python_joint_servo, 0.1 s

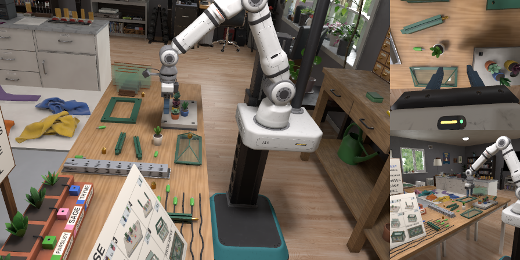R joints 83 22 112 0 46 4, 114 -476 148, 0 -1 -100, -100 -6 0, 54. Torso joints 534. Base. Camera 1294 -432 733, -86 6 -50, 3 100 8
arm.servo_j([1.456, 0.384, 1.954, -0.007, 0.798, 0.063])
arm.gripper.move(0.054)
torso.move(0.534)
base.move(0.000, 0.000, 0.000)

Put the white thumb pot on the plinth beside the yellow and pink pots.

arm.servo_j([1.391, 0.428, 1.884, 0.000, 0.816, 0.110])
